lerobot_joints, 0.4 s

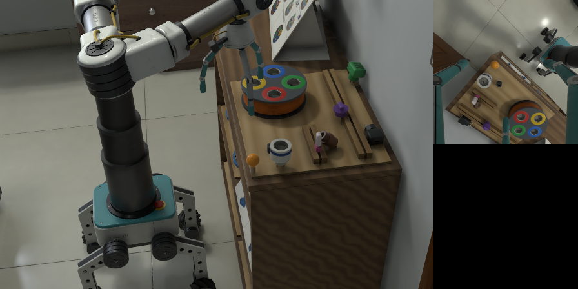R joints 84 92 -74 120 -85 98 108, 332 -399 258, 0 0 -100, -17 99 0, 164, tips 0 -88 200, 77 44 200, -77 44 200. Torso joints 445. Base. Camera 113 -1674 1174, 9 76 -64, 99 -16 -5
{"j1.pos": 83.7, "j2.pos": 92.5, "j3.pos": -74.4, "j4.pos": 120.1, "j5.pos": -85.3, "j6.pos": 97.9, "j7.pos": 108.4, "grip.pos": 94, "thumb_x.pos": 0.0, "thumb_y.pos": -88.4, "thumb_z.pos": 199.8, "index_x.pos": 76.6, "index_y.pos": 44.4, "index_z.pos": 199.9, "middle_x.pos": -76.6, "middle_y.pos": 44.4, "middle_z.pos": 199.9, "t1.pos": 444.9, "forward.pos": 0.0, "left.pos": 0.0, "turn_left.pos": 0.0}

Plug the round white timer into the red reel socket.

{"j1.pos": 79.9, "j2.pos": 88.8, "j3.pos": -76.7, "j4.pos": 114.4, "j5.pos": -89.5, "j6.pos": 92.7, "j7.pos": 83.9, "grip.pos": 75, "thumb_x.pos": 0.0, "thumb_y.pos": -70.4, "thumb_z.pos": 199.8, "index_x.pos": 61.4, "index_y.pos": 35.6, "index_z.pos": 199.9, "middle_x.pos": -61.4, "middle_y.pos": 35.6, "middle_z.pos": 199.9, "t1.pos": 444.9, "forward.pos": -0.1, "left.pos": -0.1, "turn_left.pos": 0.0}
